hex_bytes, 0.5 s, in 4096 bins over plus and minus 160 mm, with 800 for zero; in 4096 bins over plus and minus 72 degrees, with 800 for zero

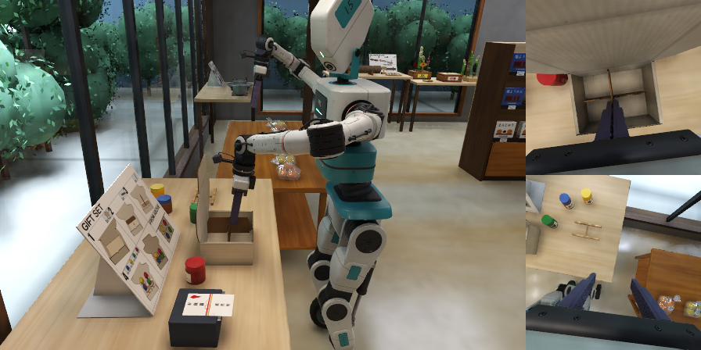R -35 333 1703, -17 99 -1, -6 0 100, 82. L -87 597 1102, -17 98 0, -3 0 100, 2. Base. Camera 703, 1 37 93, 100 -1 0

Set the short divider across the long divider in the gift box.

8008008008008008005C27C3839956800800800FFF800800800
